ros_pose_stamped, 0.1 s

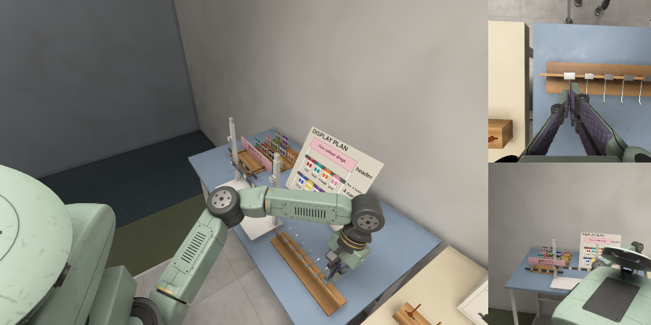R 721 113 79, -19 -8 -98, -38 93 0, 1. Base. Camera 449 -167 747, 9 80 -60, 98 -16 -7
pose: {position: {x: 0.7208, y: 0.1129, z: 0.0795}, orientation: {x: 0.191, y: -0.976, z: 0.021, w: 0.100}}
gripper: {position: 0.0009}
base: {forward: 0.0000, left: 0.0000, turn_left: 0.000}

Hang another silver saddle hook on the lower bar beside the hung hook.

pose: {position: {x: 0.7048, y: 0.1326, z: 0.0970}, orientation: {x: 0.266, y: -0.960, z: 0.019, w: 0.085}}
gripper: {position: 0.0000}
base: {forward: -0.0001, left: 0.0002, turn_left: 0.000}
